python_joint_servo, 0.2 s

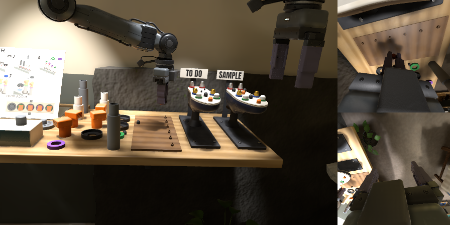R joints 20 -6 -16 82 0 -103 17, 525 -101 285, 0 0 -100, 0 -100 0, 94. L joints -15 -5 21 96 -4 -80 -41, 306 355 119, 0 0 -100, -38 -92 0, 13. Torso joints 710. Base. Camera 239 -600 345, 10 96 -27, 99 -8 6
right.servo_j([0.340, -0.101, -0.273, 1.436, -0.007, -1.790, 0.297])
right.gripper.move(0.094)
left.servo_j([-0.263, -0.090, 0.374, 1.681, -0.068, -1.405, -0.711])
left.gripper.move(0.013)
torso.move(0.710)
base.move(0.000, 0.000, 0.000)

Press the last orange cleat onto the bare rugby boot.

left.servo_j([-0.191, -0.061, 0.331, 1.708, -0.050, -1.511, -0.681])
left.gripper.move(0.000)
